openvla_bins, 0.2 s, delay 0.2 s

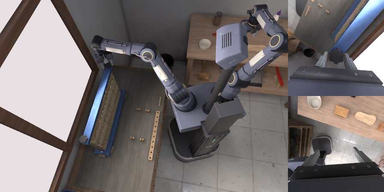R 719 -415 1390, 9 45 89, 97 -23 1, 110. L -253 -215 1368, 10 45 89, -93 36 -8, 54. Base. Camera 1517, -9 -45 -89

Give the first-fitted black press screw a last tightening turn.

128 128 128 128 128 128 255 128 128 128 128 130 134 80 128 128 128
